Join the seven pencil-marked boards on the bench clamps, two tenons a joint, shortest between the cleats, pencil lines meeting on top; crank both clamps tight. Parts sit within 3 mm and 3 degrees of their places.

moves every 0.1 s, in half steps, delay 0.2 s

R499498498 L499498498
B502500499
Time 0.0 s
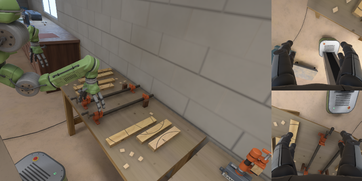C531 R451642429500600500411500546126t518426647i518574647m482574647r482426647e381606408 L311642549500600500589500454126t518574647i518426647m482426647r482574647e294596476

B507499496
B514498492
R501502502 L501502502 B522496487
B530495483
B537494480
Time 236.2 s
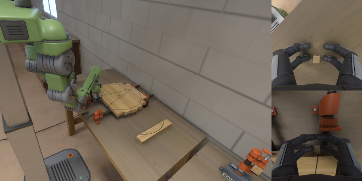C531 R439686502500600500436500577000t518492630i518505630m482516631r482484631e427643428 L366702572500600500496500600032t518524631i518476630m482476631r482524630e361641495

R506498503
R510498506
R511498508
R510498506
R508498502
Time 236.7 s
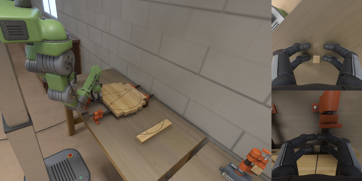C531 R440686503500600500436500577000t518492630i518505630m482516631r482484631e428643430 L366702572500600500496500600032t518524631i518476630m482476631r482524630e361641495

hold
hold
hold
hold
hold
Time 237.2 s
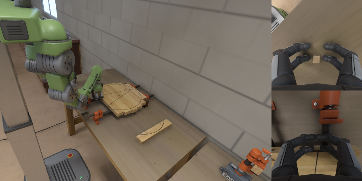C531 R441686504500600500436500577000t518492630i518505630m482516631r482484631e428642430 L366702572500600500496500600032t518524631i518476630m482476631r482524630e361641495

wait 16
Ri500499499m500497498r500503498 L501498497500498500500t500496500i500504500m500505500r500496500
Rt500495500i500506500m500500499r500500499 L501498497500496500500t500495500i500505500r500495500
R499496498t500488501i500514501m500505500r500495500 L499498498500496500500i500505500m500505500r500495500
Rt500485502i500518501m500508500r500492500 L498498496500496500500t500497500i500505500m500505500r500495500
R499494498m500508500r500492500 Li500505500m500505500r500495500
R501494497t500495500m500507500r500493500 L500498496501496502500t500498500m500504500r500496500
R497486495r500497500 Lt500497500
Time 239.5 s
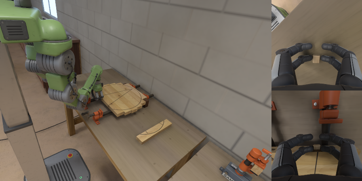C531 R441685504500600500436500577024t518479631i518519631m482521630r482479631e428642430 L366702572500600500493500600020t518518631i518483630m482482631r482518630e361641495

R493476492m500502500r500499500 L501500497500496500500t500501499m500502499
R489462492m500499500r500501500 Lt500499499i500504498m500505498r500495498
R489452492m500498500 L499498498500496500500t500499498m500506497r500494497
R491454491 L499492498
R493462492 L499482498i500503499
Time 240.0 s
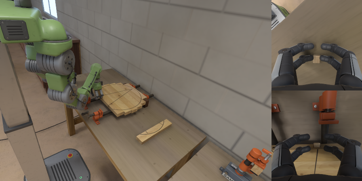C531 R440679503500600500436500577032t518476631i518524631m482526631r482475630e428640430 L366702572500600500490500600014t518517630i518487630m482484631r482516631e361641495

R497478495e499472498 L501468497t500499499i500503498m500507496r500493496e501500502
L501458497t500498500m500508496r500492496
L499454498t500498500i500503499m500509496r500491496
L499460498t500498500i500502499m500510495r500490495
L501474497t500499499i500503499m500511494r500489494
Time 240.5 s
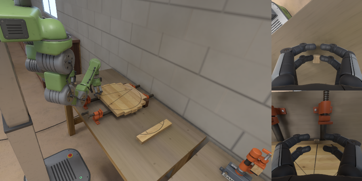C531 R439673502500600500436500577032t518476631i518524631m482524630r482476630e427636430 L366695572500600500489500599007t518514628i518491627m482484631r482516631e361640495

Lt500501502i500493504m500502500r500498500
Li500493504r500497500
L499498498m500503500
Lm500503499
Lr500497499
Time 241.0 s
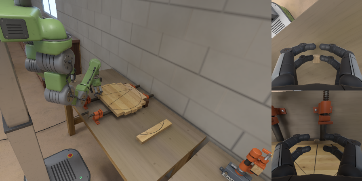C531 R439673502500600500436500577032t518476631i518524631m482524630r482476630e427636430 L366691572500600500489500599011t518514630i518487630m482484631r482516631e361639495

Rt500494506i500506506m500506506r500495506 Lm500504498r500496498
Rt500482513i500521515m500521515r500479515
Rt500464516i500538516m500538516r500462516
Rt500463510i500541509m500541509r500459509 Lm500505497
Rt500471502i500528501m500528501r500472501 Lr500495497
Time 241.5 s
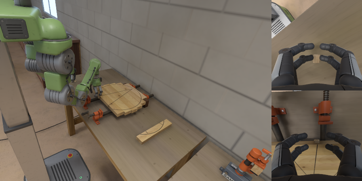C531 R439673502500600500436500577089t518448647i518554648m482554647r482446647e427636430 L366691572500600500489500599012t518514630i518486630m482484632r482516632e361639495

Rt500484498
Lm500506497r500494497
Lr500494497
R503498496500498500500t500505500i500498500m500497500r500503500 L503498496t500498500i500503500m500503498r500496498
R518498488500486500500t500512500i500492500m500491500r500509500 L517494484500498500500t500495500i500505500m500502499r500498499
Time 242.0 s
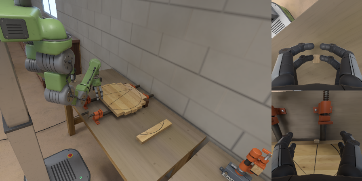C531 R439673502500600500436500577126t518426646i518573647m482573646r482427646e427636430 L366691572500600500489500599012t518514630i518486630m482484631r482516631e361639495

R538500477500470500500t500512500i500488500m500488500r500512500 L535490472500494500500m500501499r500499499
R564502463500452500500t500510500i500489500m500488500r500511500 L558486455500492500500t500496500i500505500
R583502455500438500500t500506500i500489500m500489500r500511500 L575482441500490500500t500497500i500505500
R593502450500430500500t500505500i500489500m500488500r500512500 L587480433500488500500t500497500i500505500
R596502451499428498500t500504500i500489500m500488500r500512500 L590480431499486498500t500497500
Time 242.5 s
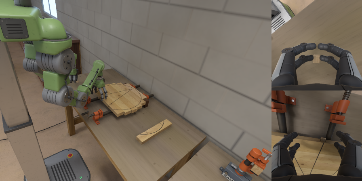C531 R451673496499600500415500553101t518442647i518559647m482558647r482442647e430635426 L377689564499600500484500599000t518508630i518493631m482484631r482516631e362640489

R598502450499428498500t500506500i500489500m500488500r500512500 L589480429499486498500t500497501
R596500451499426498500t500507500i500490500m500495500r500505500 L585480427499486498500t500501500i500502499m500502499r500498499
R595502449501426497500t500508500i500496500m500495500r500505500 L582480424499486498500t500500498i500504497m500504498r500496498
R596502451501426497500t500509500i500497500 L579480419499486498500
R597502448499426498500t500499500i500496500m500495500r500505500 L578480417499486498500
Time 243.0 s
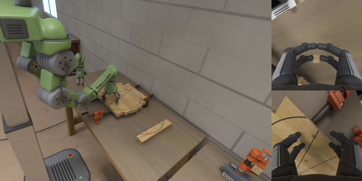C531 R476674483500600500400500490076t518451647i518544647m482544647r482456647e436631421 L399683545499600501472499596000t518508631i518494631m482484631r482516631e362640480

R598500450499426498500t500502500i500488499m500489499r500511499 L578480417499486498500
R598502450499426498500i500499500m500501500r500500499 L574482415499486498500
R596500451499426498500t500504500m500503500r500497500 L571486412497486499500
R594502451499426498500t500503499 L568490407497486499500
R596500451502424499500t500502500 L565494406499486498500
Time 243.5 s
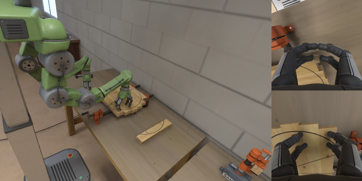C531 R502675470500600499428499431067t518456647i518539647m482540647r482460646e445627420 L419679524499600501460499592000t518508630i518495630m482484631r482516631e361640478

R596502451502424499500 L561496403499486498500
R596504451501426497500 L561496403497486499500
R596510451499426498500 L560496400497486499500
R596516451499426498500 L554498398496486497500
R596518451501426497500 L549496397498486496500
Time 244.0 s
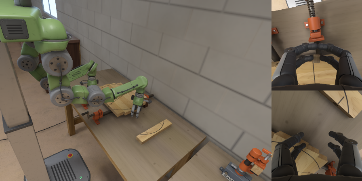C531 R528677458499600500486500401067t518458647i518541647m482541647r482458647e460620421 L435678499499600501449499586000t518508630i518495630m482484631r482516631e366641478

R594518451501426497500 L546496396499486498500
R593516452501428497500e578450497 L544496397497486499500
R588516457501432497500 L540496401497488499500
R571512467501444497500 L532502421497490499500
R550508475499458498500 L522506445497492499500
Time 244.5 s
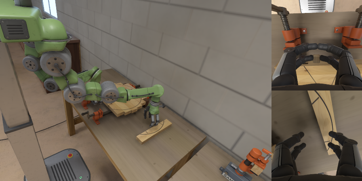C531 R552682445499600500549501413067t518458647i518541647m482541647r482458647e480609420 L447677472500600501439499579000t518508630i518495630m482484631r482516631e375642476

R526504488499478498500e525494500 L510506472
Re506504499 L500500491e496472500
L496498500e491466500
Le496480500
hold
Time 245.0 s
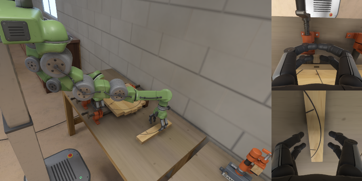C531 R560683442500600500564500424067t518458647i518541647m482541647r482458647e487606420 L450678465500600500436500577000t518508630i518495630m482484631r482516631e377639474

hold
hold
hold
R495496503 L497500504
hold
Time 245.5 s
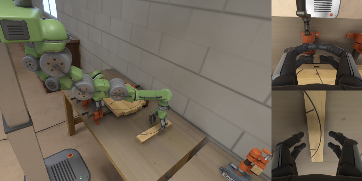C531 R560684442500600500564500423067t518458647i518541647m482541647r482458647e487606420 L451679465500600500436500577000t518508630i518495630m482484631r482516631e377639474

hold
L497498499
hold
hold
hold
hold
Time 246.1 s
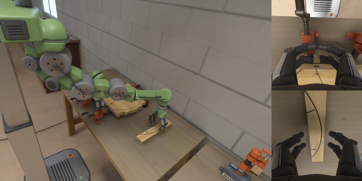C531 R560683442500600500564500423067t518458647i518541647m482541647r482458647e487606420 L451679465500600500436500577000t518508630i518495630m482484631r482516631e377639474

hold
hold
hold
L496498500
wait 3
R498518501 L508500511
R499536503 L521502523
R499540503 L537504535
R500532500501498497500 L541506539
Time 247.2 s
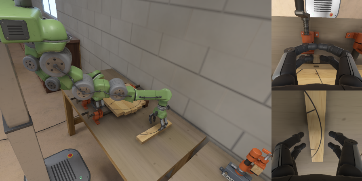C531 R560687442499600500564500423067t518458647i518541647m482541647r482458647e488607420 L452679467500600500436500577000t518508630i518495630m482484631r482516631e379639474

R498530501 L531514529
R496524500 L516524517
R496512500e505506502 L504528507
Re503506501 L499526503e498506501
L498518501
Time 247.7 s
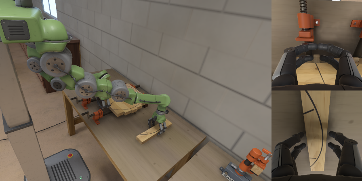C531 R560695442500600500565500424067t518458647i518541647m482541647r482458647e489609421 L460683473499600500436500577000t518508630i518495630m482484631r482516631e385640476

L502506504
L502498504
L502494504
L499498503
L499502503
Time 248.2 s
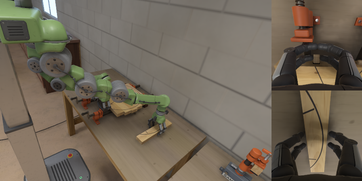C531 R560695442501600500565500424067t518458647i518541647m482541647r482458647e489610421 L461686474500600500436500577000t518508630i518495630m482484631r482516631e385640476

hold
L498502501
L498500501
L499498503
L501496502
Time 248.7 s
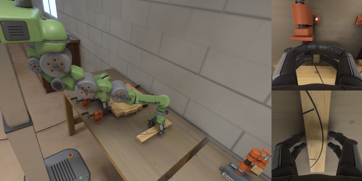C531 R560695442501600500565500424067t518458647i518541647m482541647r482458647e489610421 L461686474500600500436500577000t518508630i518495630m482484631r482516631e385640476

L502498504
L503498505
L507498508
L507498510
L507498510
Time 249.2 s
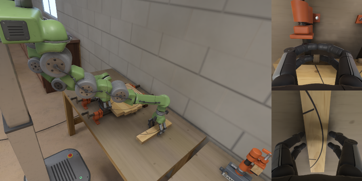C531 R560695442501600500565500424067t518458647i518541647m482541647r482458647e489610421 L462686475500600500436500577000t518508630i518495630m482484631r482516631e387640476

L504500507
hold
hold
hold
hold
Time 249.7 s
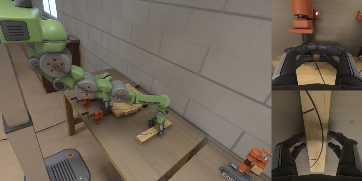C531 R560695442501600500565500424067t518458647i518541647m482541647r482458647e489610421 L464686477500600500436500577000t518508630i518495630m482484631r482516631e388639477

hold
R496496500
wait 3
Rt500503500i500497500m500497500r500503500 L498498501
R496500500t500505500i500495500m500495500r500505500 L498496501t500503500i500497500m500501499r500499499
Rt500505500m500495500r500505500 Lt500510501i500488501m500496500r500504500
R496500500t500505500i500495500m500495500r500505500 L498496501t500515501i500482501m500493500r500508500
R497500499t500501500i500499500m500499500r500501500 L498496501i500484500m500492500r500509500
